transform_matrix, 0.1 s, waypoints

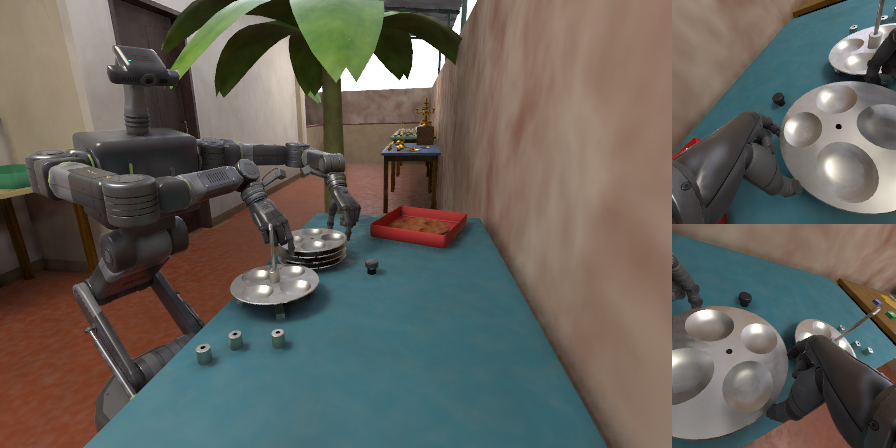R 482 136 64, 6 19 -98, 95 -30 0, 51, tips 12 2 124, 14 92 125, 6 43 74, -10 41 66, -21 39 59. L 537 313 63, -6 -19 -98, -95 30 0, 51, tips 13 -2 124, 14 -92 125, 6 -44 74, -10 -40 66, -22 -40 59. Base. Camera 1155 -502 407, -58 76 -30, 80 60 -3
right matrix: 0.295 0.954 0.060 0.482 0.934 -0.301 0.193 0.136 0.202 0.000 -0.979 0.064; gripper: 0.051; thumb: 0.012 0.002 0.124; index: 0.014 0.092 0.125; middle: 0.006 0.043 0.074; ring: -0.010 0.041 0.066; little: -0.021 0.039 0.059
left matrix: -0.296 -0.953 -0.064 0.537 -0.934 0.303 -0.191 0.313 0.202 0.003 -0.979 0.063; gripper: 0.051; thumb: 0.013 -0.002 0.124; index: 0.014 -0.092 0.125; middle: 0.006 -0.044 0.074; ring: -0.010 -0.040 0.066; little: -0.022 -0.040 0.059
base: 0.000 0.000 0.000

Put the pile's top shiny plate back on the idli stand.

right matrix: 0.288 0.956 0.061 0.482 0.934 -0.294 0.201 0.136 0.210 -0.001 -0.978 0.084; gripper: 0.048; thumb: 0.015 0.003 0.124; index: 0.015 0.091 0.126; middle: 0.006 0.044 0.072; ring: -0.010 0.040 0.065
left matrix: -0.281 -0.957 -0.068 0.537 -0.936 0.290 -0.202 0.313 0.213 0.007 -0.977 0.083; gripper: 0.050; thumb: 0.015 -0.002 0.125; index: 0.015 -0.091 0.126; middle: 0.006 -0.044 0.073; little: -0.021 -0.039 0.059
